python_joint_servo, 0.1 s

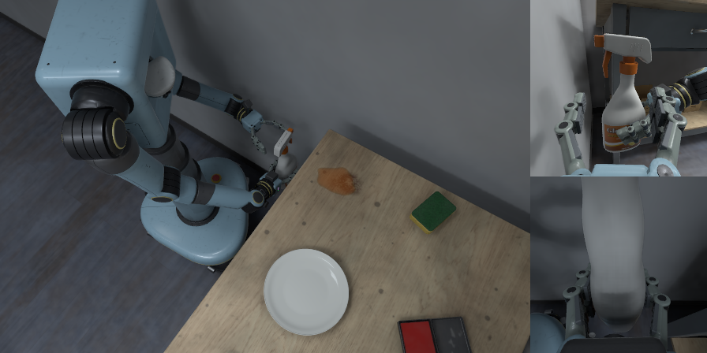R joints 3 -8 51 84 -43 -123, 410 8 568, 53 74 -42, 82 -56 4, 55. L joints -11 -2 67 119 -58 42, 370 59 680, 68 -73 3, -73 -68 -2, 88. Torso joints 424. Camera 443 -689 1903, -8 44 -89, 100 0 -9
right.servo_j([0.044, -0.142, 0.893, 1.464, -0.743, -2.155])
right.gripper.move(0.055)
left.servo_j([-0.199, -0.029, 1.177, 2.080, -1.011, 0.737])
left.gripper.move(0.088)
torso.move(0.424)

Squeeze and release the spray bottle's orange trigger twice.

right.servo_j([0.074, -0.142, 0.821, 1.489, -0.737, -2.201])
right.gripper.move(0.044)
left.servo_j([-0.188, -0.029, 1.155, 2.091, -1.024, 0.747])
